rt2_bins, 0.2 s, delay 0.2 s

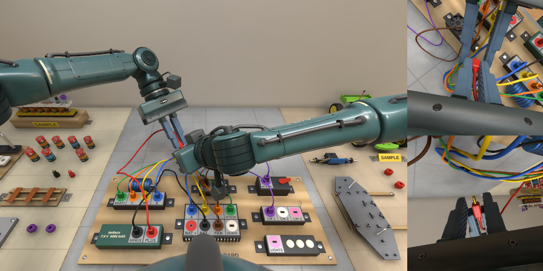R 456 49 919, 61 47 -64, -61 79 0, 23. L 474 63 933, -50 -40 -76, -62 79 -1, 10. Base. Head 0 43. Camera 112 0 1294, 73 0 -68, 0 -100 0

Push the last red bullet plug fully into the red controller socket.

0 116 109 132 126 137 121 202 128 129 129 128 128 128 255 128 128 128 128 128
